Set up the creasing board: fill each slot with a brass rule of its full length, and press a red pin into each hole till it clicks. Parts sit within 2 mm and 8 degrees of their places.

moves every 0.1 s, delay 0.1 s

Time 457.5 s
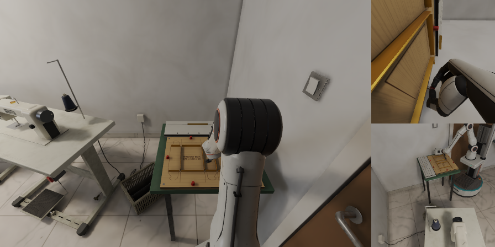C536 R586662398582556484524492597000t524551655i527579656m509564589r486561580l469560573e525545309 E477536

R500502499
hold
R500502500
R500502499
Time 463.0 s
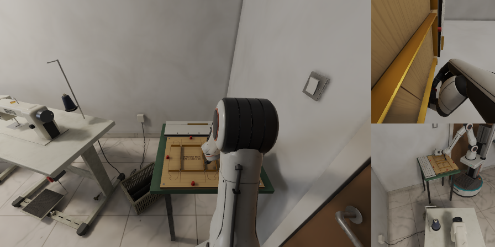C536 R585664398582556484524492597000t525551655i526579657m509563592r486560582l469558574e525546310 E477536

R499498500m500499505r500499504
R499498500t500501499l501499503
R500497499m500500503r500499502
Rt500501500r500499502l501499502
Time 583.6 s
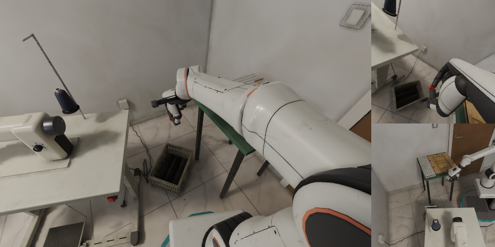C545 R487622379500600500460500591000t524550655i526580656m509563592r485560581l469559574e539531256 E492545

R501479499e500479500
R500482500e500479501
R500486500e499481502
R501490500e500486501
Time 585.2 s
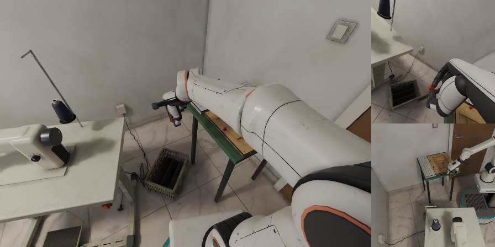C545 R489627380500600500459500591000t524550655i526580656m509563592r485560581l469559574e540534257 E492545

B508444500
B509439500
B509435500
B509434500
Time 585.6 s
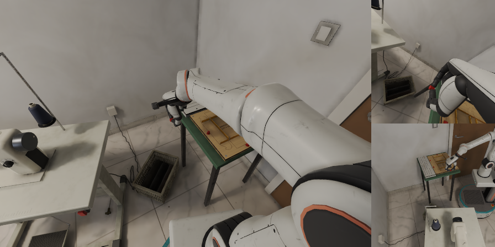C545 R489625379500600500461500592000t524550655i526580656m509563592r485560581l469559574e536533255 E492545

B510433500
B510436500
B509437500
B508442500
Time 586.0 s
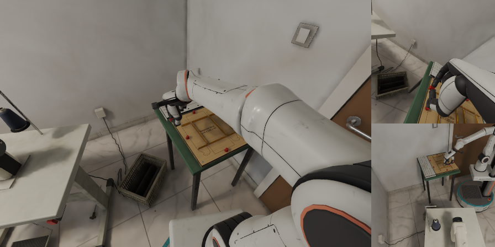C545 R494621379500600500460500592000t524550655i526580656m509563592r485560581l469559574e542528255 E492545

B507449500
B506455500
B505462500
Rt501505498i500498500 B504471500
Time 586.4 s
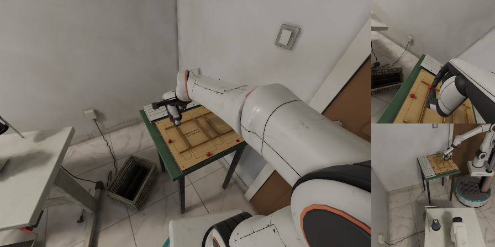C545 R489624380500600500460500592000t524550655i526580656m509563592r485560581l469559574e540531257 E492545

B503480500
B502490500
hold
Rt501503499i501496498
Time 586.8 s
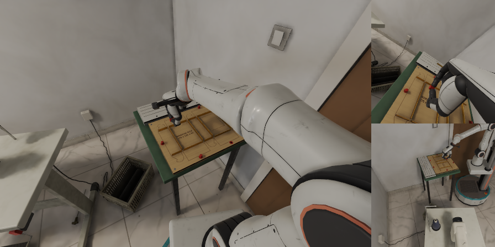C545 R485624378499600500460500592000t525551654i526581657m509563592r485560581l469559574e536531255 E492545

hold
hold
R501500500
R503505502500501500500
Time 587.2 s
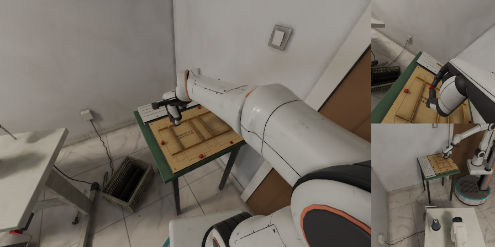C545 R486624378500600500460500592000t525551654i526581657m509563592r485560581l469559574e537531255 E492545

R506511506500503500500
R509519510500505500500
R512525513500507500500
R514529515500508501500
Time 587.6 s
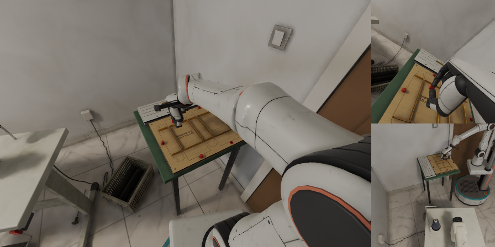C545 R488630381500600499465501594000t525551654i526581657m509563592r485560581l469559574e536531258 E492545

R514530516500508501500
R514529516500508500500
R513529515500508500500
R514528515501508500500
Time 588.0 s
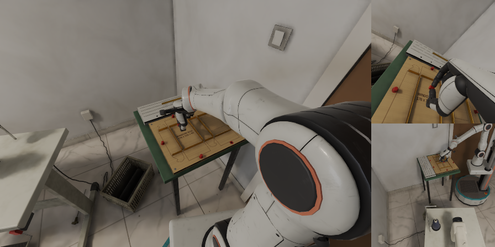C545 R494644388499600498477502597000t525551654i526581657m509563592r485560581l469559574e533531268 E492545

R513528515501508500500
R510521511501506500500
R508514507501504499500
R505506504
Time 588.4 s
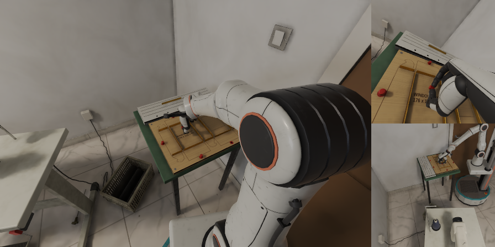C545 R499656394499600498488502599000t525551654i526581657m509563592r485560581l469559574e530532279 E492545

hold
hold
hold
hold
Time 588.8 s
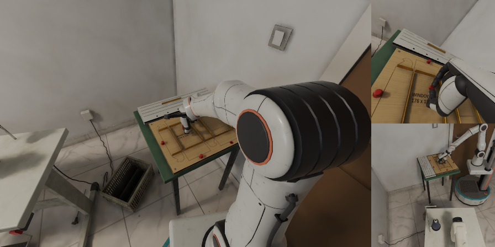C545 R499656394499600499488501599000t525551654i526581657m509563592r485560581l469559574e530532280 E492545

hold
R501500499
R501503498t500502499i501495497
R500505498
R500505498
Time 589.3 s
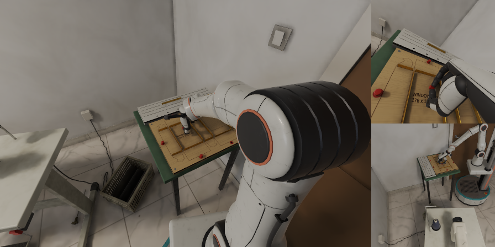C545 R500657394499600499488501599000t525551654i526580657m509563592r485560581l469559574e530533280 E492545

R501504499
R501503500
R501503500
R500502499
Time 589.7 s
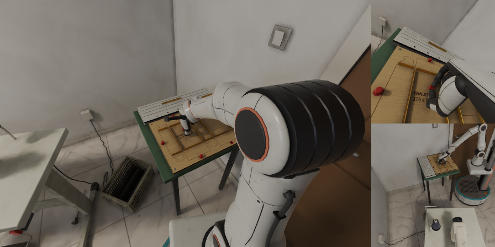C545 R499659394499600499488501599000t525550654i526580656m509563592r485560581l469559574e529533282 E492545

R501502499
R501501499
R501501499
R500501499
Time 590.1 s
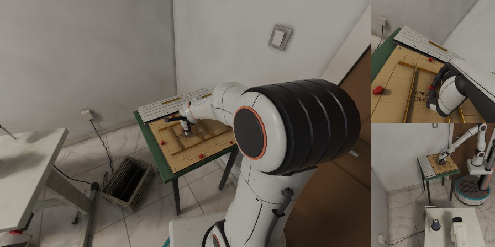C545 R500660394499600499488501599000t525550654i526580656m509563592r485560581l469559574e529533282 E492545

R500502500
R500502500
hold
hold
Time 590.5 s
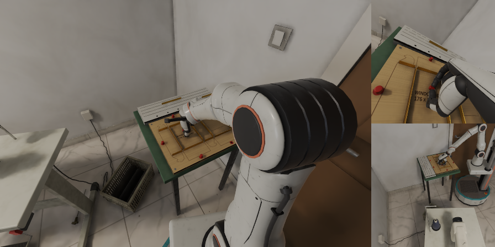C545 R499661394499600499488501599000t525550654i526579656m509563592r485560581l469559574e529533283 E492545

hold
hold
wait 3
Ri500497498
Rt500501500i500499500
